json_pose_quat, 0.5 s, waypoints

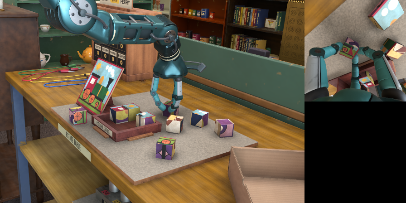R 530 254 47, 0 1 -100, -64 -77 0, 32, tips 0 -44 153, 13 7 153, -12 7 153. Base. Camera 241 -718 406, 23 92 -33, 97 -22 4
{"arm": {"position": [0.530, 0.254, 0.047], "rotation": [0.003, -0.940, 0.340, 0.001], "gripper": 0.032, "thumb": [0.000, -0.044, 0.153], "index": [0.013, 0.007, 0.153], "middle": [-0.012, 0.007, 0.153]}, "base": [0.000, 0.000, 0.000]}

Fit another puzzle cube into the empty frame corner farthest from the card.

{"arm": {"position": [0.525, 0.249, 0.074], "rotation": [0.001, -0.949, 0.315, 0.001], "gripper": 0.017, "thumb": [0.000, -0.039, 0.152], "index": [0.011, 0.006, 0.153], "middle": [-0.010, 0.006, 0.152]}}
